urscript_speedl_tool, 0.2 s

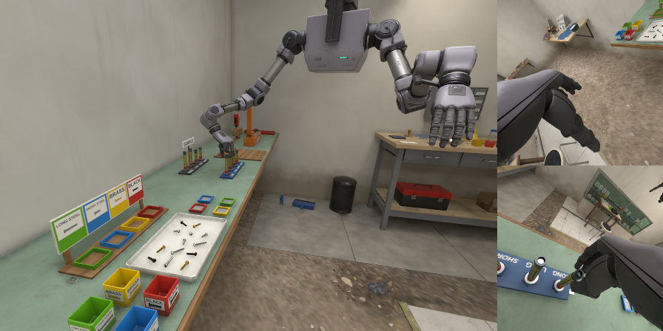R -115 349 1250, 0 100 0, 90 0 -44, 24, tips 15 27 125, 22 67 125, 5 66 125, -11 40 66, -27 38 59. L 497 111 614, 0 100 0, 53 0 85, 96, tips 15 12 123, 26 -105 124, 5 -106 125, -16 -106 122, -40 -102 103. Base. Camera 464, 1 31 95, 100 -2 0

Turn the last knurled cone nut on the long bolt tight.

speedl(in_tool([-0.003, -0.002, 0.002, 0.00, 0.00, 0.00]), a=5) # right
rq_move(193) # right
set_thumb([0.000, 0.000, 0.000]) # right
set_index([0.000, 0.000, 0.000]) # right
set_middle([0.000, 0.000, 0.000]) # right
set_ring([0.000, 0.000, 0.000]) # right
set_little([0.000, 0.000, 0.000]) # right
speedl(in_tool([0.000, 0.000, 0.000, 0.00, 0.00, 0.00]), a=5) # left
rq_move(0) # left
set_thumb([0.000, 0.000, 0.000]) # left
set_index([0.000, 0.000, 0.000]) # left
set_middle([0.000, 0.000, 0.000]) # left
set_ring([0.000, 0.000, 0.000]) # left
set_little([0.000, 0.000, 0.000]) # left
set_base([0.000, 0.000, 0.00])
